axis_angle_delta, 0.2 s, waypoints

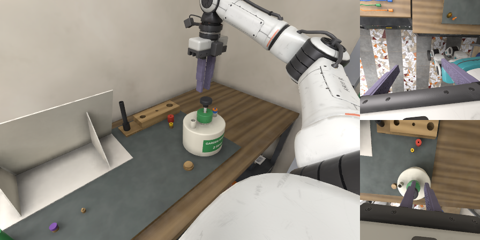R 423 -578 242, 5 -1 -100, -22 -98 0, 26. L 230 340 371, 0 0 -100, 0 -100 0, 128. Base. Head -51 35. Camera 125 -69 505, 51 -64 -57, -78 -62 0

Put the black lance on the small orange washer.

right position: 5.0 3.1 -0.6; rotation: -0.17 -0.77 0.62 4.1; gripper: 3.4
left position: 0.0 0.0 0.0
base: 0.0 0.0 0.0
